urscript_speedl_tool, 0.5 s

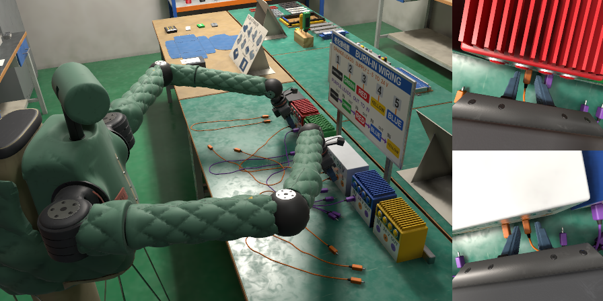R 326 970 1358, 41 91 10, 23 0 -97, 31. L 229 973 1781, 40 91 10, 23 0 -97, 31. Camera 1024, -4 52 85, 100 7 0

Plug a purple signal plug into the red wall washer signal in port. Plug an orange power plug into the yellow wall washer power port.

speedl(in_tool([-0.049, 0.145, -0.094, -0.22, 0.00, 0.47]), a=5) # right
rq_move(184) # right
speedl(in_tool([-0.009, 0.061, -0.078, -0.04, 0.00, 0.07]), a=5) # left
rq_move(184) # left
